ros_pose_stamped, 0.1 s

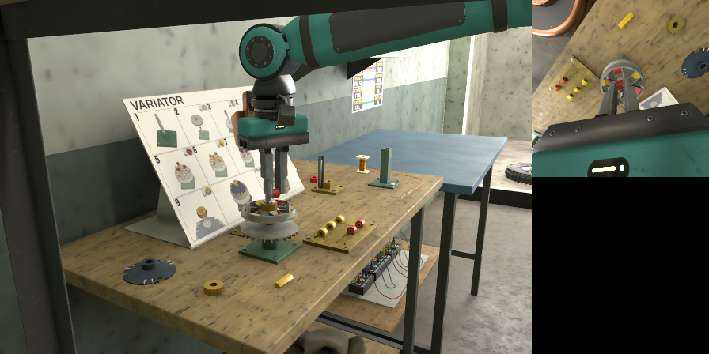R 561 -151 131, 0 0 -100, 81 58 0, 12. Camera 455 563 344, 16 -95 -26, -99 -16 -2
pose: {position: {x: 0.5607, y: -0.1509, z: 0.1309}, orientation: {x: 0.458, y: 0.889, z: -0.002, w: 0.000}}
gripper: {position: 0.0124}

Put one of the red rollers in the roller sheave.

pose: {position: {x: 0.5607, y: -0.1515, z: 0.1277}, orientation: {x: 0.453, y: 0.891, z: -0.002, w: 0.000}}
gripper: {position: 0.0104}
